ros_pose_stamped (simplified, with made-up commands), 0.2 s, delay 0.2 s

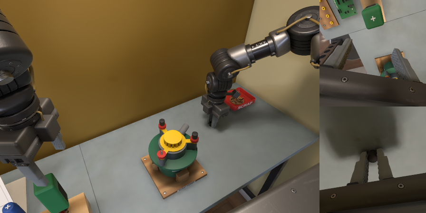R 550 -195 815, 0 0 -100, -100 -7 0, 17. L 386 345 1094, 0 0 -100, 90 -43 0, 74. Camera 70 231 1432, 71 -29 -65, -41 -91 -4
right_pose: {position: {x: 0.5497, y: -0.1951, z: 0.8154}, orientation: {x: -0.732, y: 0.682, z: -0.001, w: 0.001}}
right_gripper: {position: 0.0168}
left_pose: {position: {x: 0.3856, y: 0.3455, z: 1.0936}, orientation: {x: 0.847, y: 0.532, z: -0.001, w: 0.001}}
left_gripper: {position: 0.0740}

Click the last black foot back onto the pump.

right_pose: {position: {x: 0.5494, y: -0.1954, z: 0.8742}, orientation: {x: -0.732, y: 0.682, z: -0.001, w: 0.001}}
right_gripper: {position: 0.0002}
left_pose: {position: {x: 0.3856, y: 0.3453, z: 1.0936}, orientation: {x: 0.847, y: 0.532, z: 0.000, w: 0.001}}
